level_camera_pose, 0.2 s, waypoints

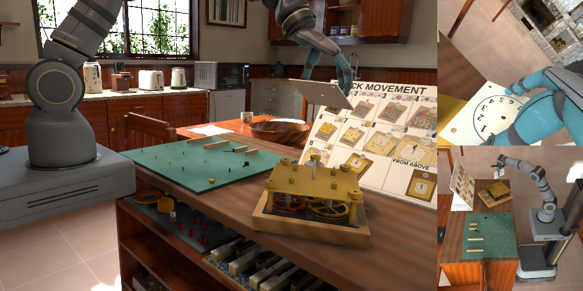R 201 52 632, 1 100 0, 69 0 -72, 74, tips 14 -2 105, 20 78 107, 5 91 105. Base. Camera 323, 0 26 97, 100 -1 0
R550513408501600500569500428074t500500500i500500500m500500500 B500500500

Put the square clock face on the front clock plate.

R550516408508600503557498418059t500516501m500486501
